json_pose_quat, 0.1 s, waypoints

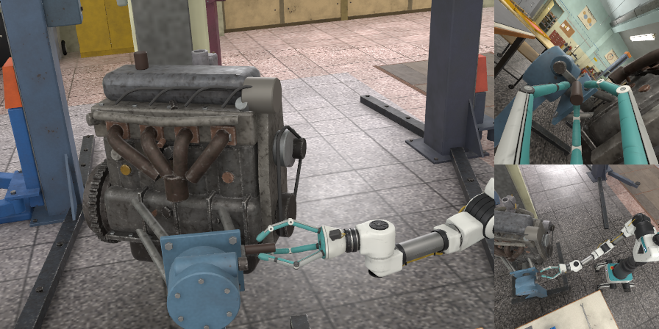R 853 112 841, 98 21 0, 20 -94 29, 35, tips 0 -23 200, 21 12 200, -21 12 200. Camera 668 1348 1606, 15 -91 -40, -99 -14 -7
{"arm": {"position": [0.853, 0.112, 0.841], "rotation": [0.028, 0.684, 0.174, 0.708], "gripper": 0.035, "thumb": [0.000, -0.023, 0.200], "index": [0.021, 0.012, 0.200], "middle": [-0.021, 0.012, 0.200]}}

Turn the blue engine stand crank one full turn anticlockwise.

{"arm": {"position": [0.854, 0.112, 0.841], "rotation": [0.028, 0.685, 0.175, 0.707], "gripper": 0.021, "thumb": [0.000, -0.015, 0.200], "index": [0.014, 0.008, 0.200], "middle": [-0.015, 0.008, 0.200]}}
